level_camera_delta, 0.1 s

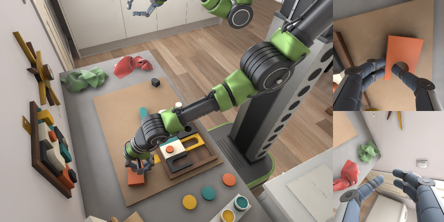R -144 379 897, -87 50 1, -50 -87 1, 17, tips 0 -17 145, 12 16 146, -12 17 147. L -102 726 354, 3 100 0, -99 3 -13, 9, tips 0 13 144, 12 -12 146, -12 -13 146. Base. Camera 1542, -1 76 65, 100 1 0

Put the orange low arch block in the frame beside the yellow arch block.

R500500500500500500499t500500500i500500500m500500500 L500492500500500500491t500491496i500507497m500506498 B500500500
